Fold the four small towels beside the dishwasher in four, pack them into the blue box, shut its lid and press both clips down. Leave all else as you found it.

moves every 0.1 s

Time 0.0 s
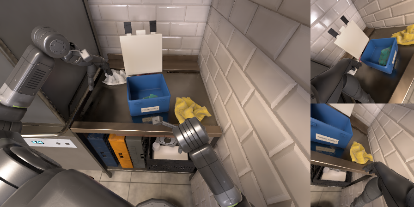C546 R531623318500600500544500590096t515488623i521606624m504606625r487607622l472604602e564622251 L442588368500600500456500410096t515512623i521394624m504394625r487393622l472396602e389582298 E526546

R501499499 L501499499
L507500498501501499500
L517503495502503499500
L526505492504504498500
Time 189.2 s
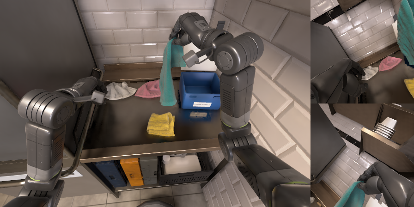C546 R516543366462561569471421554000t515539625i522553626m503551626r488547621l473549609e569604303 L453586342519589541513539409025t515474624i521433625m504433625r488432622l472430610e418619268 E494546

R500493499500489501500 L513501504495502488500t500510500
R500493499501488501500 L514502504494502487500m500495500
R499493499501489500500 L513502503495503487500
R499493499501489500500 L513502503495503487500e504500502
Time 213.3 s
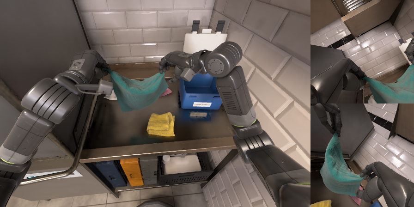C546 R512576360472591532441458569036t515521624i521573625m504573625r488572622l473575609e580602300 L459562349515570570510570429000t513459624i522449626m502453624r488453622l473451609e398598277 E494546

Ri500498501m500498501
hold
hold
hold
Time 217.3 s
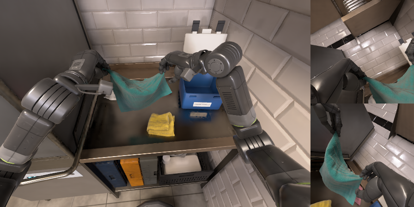C546 R512576360472591532441458569036t515522624i521572626m504572626r488572622l473575609e580602300 L459562349515570570510570429000t513459624i522449626m502453624r488453622l473451609e398598277 E494546

Rm500500499
hold
hold
hold
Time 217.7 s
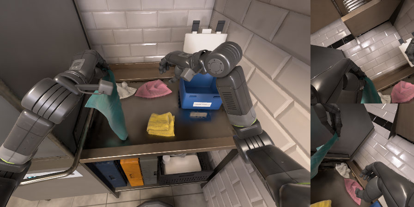C546 R512576360472591532441458569035t515522624i521572626m504571625r488572622l473575609e580602300 L459562349515570570510570429000t513459624i522449626m502453624r488453622l473451609e398598277 E494546

hold
hold
hold
hold
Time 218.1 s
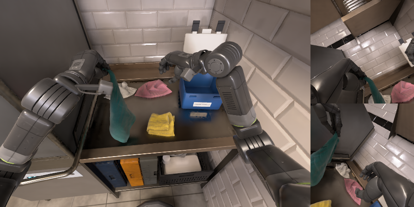C546 R512576360472591532441458569036t515522624i521572626m504572625r488572622l473575609e580602300 L459562349515570570510570429000t513459624i522449626m502453624r488453622l473451609e398598277 E494546

hold
hold
hold
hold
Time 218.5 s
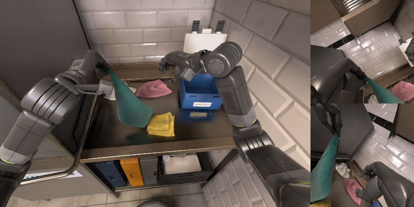C546 R512576360472591532441458569036t515522624i521572626m504572625r488572622l473575609e580602300 L459562349515570570510570429000t513459624i522449626m502453624r488453622l473451609e398598277 E494546

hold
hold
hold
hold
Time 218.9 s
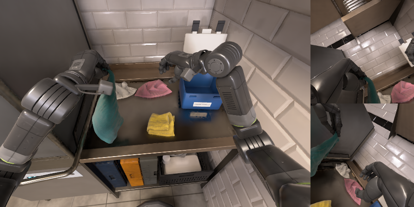C546 R512576360472591532441458569036t515522624i521572626m504572625r488572622l473575609e580602300 L459562349515570570510570429000t513459624i522449626m502453624r488453622l473451609e398598277 E494546

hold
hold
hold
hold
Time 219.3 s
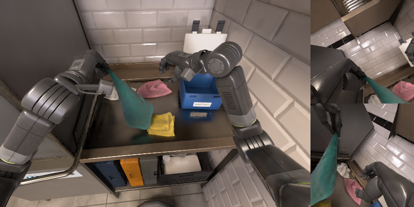C546 R512576360472591532441458569036t515522624i521572626m504572625r488572622l473575609e580602300 L459562349515570570510570429000t513459624i522449626m502453624r488453622l473451609e398598277 E494546

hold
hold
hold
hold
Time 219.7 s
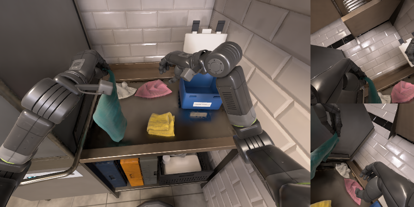C546 R512576360472591532441458569036t515522624i521572626m504572625r488572622l473575609e580602300 L459562349515570570510570429000t513459624i522449626m502453624r488453622l473451609e398598277 E494546

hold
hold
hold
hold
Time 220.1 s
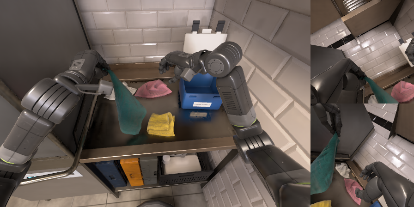C546 R512576360472591532441458569036t515522624i521572626m504572625r488572622l473575609e580602300 L459562349515570570510570429000t513459624i522449626m502453624r488453622l473451609e398598277 E494546

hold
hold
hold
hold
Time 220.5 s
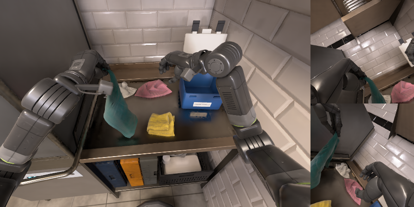C546 R512576360472591532441458569036t515522624i521572626m504572625r488572622l473575609e580602300 L459562349515570570510570429000t513459624i522449626m502453624r488453622l473451609e398598277 E494546

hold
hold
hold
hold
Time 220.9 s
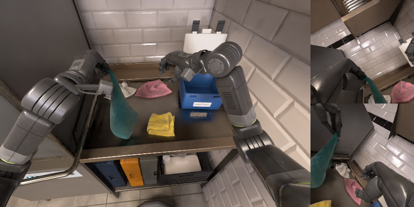C546 R512576360472591532441458569036t515522624i521572626m504572625r488572622l473575609e580602300 L459562349515570570510570429000t513459624i522449626m502453624r488453622l473451609e398598277 E494546

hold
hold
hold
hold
